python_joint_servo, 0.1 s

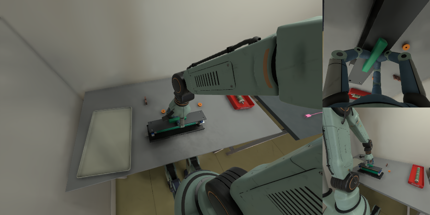R joints -10 -8 133 -2 44 12, 287 52 98, 0 0 -100, 100 -2 0, 9, tips 0 -22 133, 6 6 132, -5 6 132. Torso joints 153. Base. Head -14 56. Camera 51 193 591, 54 -14 -83, -24 -97 0
arm.servo_j([-0.174, -0.140, 2.314, -0.043, 0.769, 0.217])
arm.gripper.move(0.009)
arm.move_thumb(0.000, -0.022, 0.133)
arm.move_index(0.006, 0.006, 0.132)
arm.move_middle(-0.005, 0.006, 0.132)
torso.move(0.153)
base.move(0.000, 0.000, 0.000)
head.move(-0.245, 0.978)

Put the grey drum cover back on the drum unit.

arm.servo_j([-0.173, -0.124, 2.324, -0.044, 0.742, 0.217])
arm.gripper.move(0.000)
arm.move_thumb(0.000, -0.007, 0.124)
arm.move_index(-0.009, -0.006, 0.117)
arm.move_middle(0.011, -0.007, 0.116)
